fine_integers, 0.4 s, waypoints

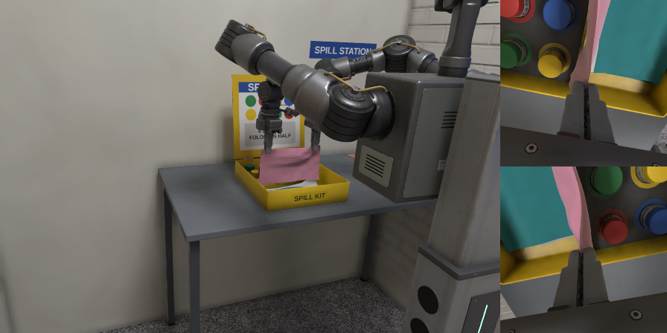R 553 58 959, 1 0 -100, 100 4 1, 3. L 542 252 962, 1 0 -100, -100 -4 -1, 3. Base. Camera -639 727 1340, 89 -31 -33, -31 -95 4
55297,5849,95948,21716,22635,71,261,54191,25191,96231,-22592,21699,-52,250,0,0,0

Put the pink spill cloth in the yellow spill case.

48554,5656,89386,21147,22020,1419,373,47019,24907,89652,-21966,21070,-1344,370,-1,0,0
